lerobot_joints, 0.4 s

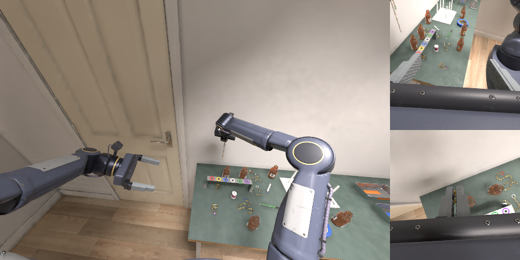R joints 11 42 36 74 106 -64 66, 663 -230 1111, 49 -25 -83, -45 -89 0, 4. L joints -1 9 -16 110 48 81 64, 379 129 1187, 0 -92 -40, -100 -3 7, 110. Torso joints 576. Base. Camera 61 -6 1608, 82 -5 -57, -6 -100 0
{"right_j1.pos": 11.4, "right_j2.pos": 42.3, "right_j3.pos": 36.3, "right_j4.pos": 73.9, "right_j5.pos": 106.2, "right_j6.pos": -64.3, "right_j7.pos": 65.9, "right_grip.pos": 4, "left_j1.pos": -1.5, "left_j2.pos": 8.7, "left_j3.pos": -15.9, "left_j4.pos": 109.9, "left_j5.pos": 47.6, "left_j6.pos": 81.0, "left_j7.pos": 63.7, "left_grip.pos": 100, "t1.pos": 576.4, "forward.pos": 0.0, "left.pos": 0.0, "turn_left.pos": 0.0}

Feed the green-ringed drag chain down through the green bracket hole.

{"right_j1.pos": 11.4, "right_j2.pos": 42.3, "right_j3.pos": 36.3, "right_j4.pos": 74.0, "right_j5.pos": 106.2, "right_j6.pos": -64.3, "right_j7.pos": 65.9, "right_grip.pos": 0, "left_j1.pos": -1.5, "left_j2.pos": 8.7, "left_j3.pos": -15.9, "left_j4.pos": 109.8, "left_j5.pos": 47.6, "left_j6.pos": 81.0, "left_j7.pos": 63.7, "left_grip.pos": 100, "t1.pos": 576.4, "forward.pos": -0.1, "left.pos": 0.0, "turn_left.pos": 0.0}
